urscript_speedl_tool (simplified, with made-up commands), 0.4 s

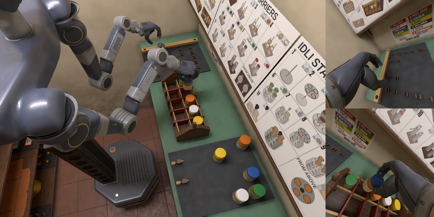R 79 753 642, 13 99 2, 97 -14 21, 40, tips 15 20 124, 24 75 125, 6 75 125, -10 43 56, -22 42 51. L -94 753 946, 25 96 10, -72 25 -65, 45, tips 15 -17 124, 24 -77 125, 6 -77 125, -10 -41 66, -22 -39 59. Base. Camera 944, -5 85 52, 100 6 0

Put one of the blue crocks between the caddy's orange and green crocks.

right: speedl(in_tool([0.008, -0.008, 0.064, 0.00, 0.00, 0.00]), a=5)
right: rq_move(187)
right: set_thumb([0.000, 0.000, 0.000])
right: set_index([0.000, 0.000, 0.000])
right: set_middle([0.000, 0.000, 0.000])
right: set_ring([0.000, 0.000, 0.000])
right: set_little([0.000, 0.000, 0.000])
left: speedl(in_tool([0.001, 0.000, 0.000, 0.00, 0.00, 0.00]), a=5)
left: rq_move(135)
left: set_thumb([0.000, 0.000, 0.000])
left: set_index([0.000, 0.000, 0.000])
left: set_middle([0.000, 0.000, 0.000])
left: set_ring([0.000, 0.000, 0.000])
left: set_little([0.000, 0.000, 0.000])
set_base([0.000, 0.000, 0.000])
